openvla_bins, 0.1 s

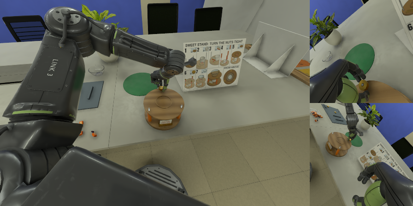R 437 -42 249, 1 66 75, -63 -58 51, 36, tips 15 21 125, 23 72 125, 6 73 125, -10 40 66, -22 39 60. L 37 -87 566, 0 65 76, 42 69 -59, 28, tips 15 -25 124, 24 -68 125, 6 -68 125, -10 -41 66, -22 -39 60. Base. Head 20 50. Camera 510, 0 -64 -77

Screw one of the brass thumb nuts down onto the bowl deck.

128 128 128 128 128 128 96 128 128 128 128 128 128 128 128 128 128 128 128 128 128 128 128 129 128 128 136 135 59 128 128 128 128 129 128 128 129 128 128 128 128 128 128 128 128 128 128 128 128
